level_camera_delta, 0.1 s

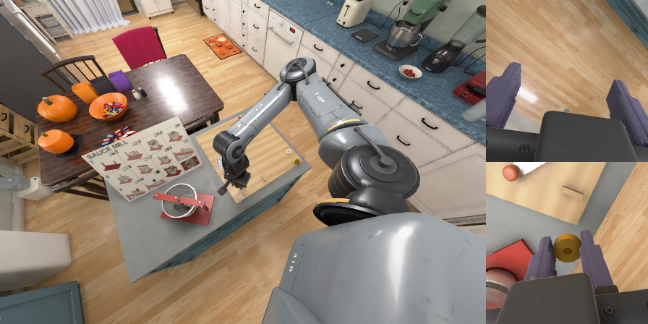R -22 683 237, 0 100 0, 91 0 -42, 29. L -369 410 -291, 0 100 0, 45 0 89, 94. Base. Head -63 63. Camera 1741, 0 89 45, 100 0 0

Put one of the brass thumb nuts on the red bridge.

R455480478499482500471 L500500500500500500500 B500500500 E501500
